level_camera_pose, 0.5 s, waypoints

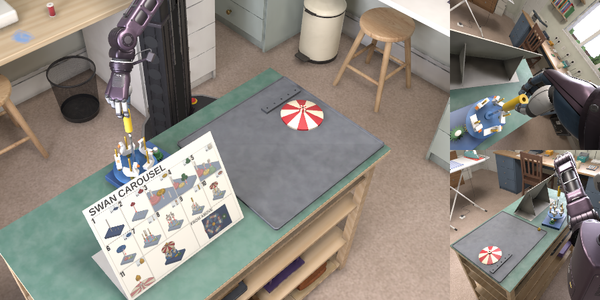R -279 1096 1153, 0 100 0, -15 0 -99, 15, tips 13 25 105, 20 53 105, 5 53 105, -8 35 49, -18 34 44. Base. Camera 2197, 0 74 68, 100 0 0
R430774538500600500485500401015t500500500i500500500m500500500r500500500l500500500 B500500500

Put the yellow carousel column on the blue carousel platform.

R430776538500600501485501401000t499508498i500497499m500496499r500500501
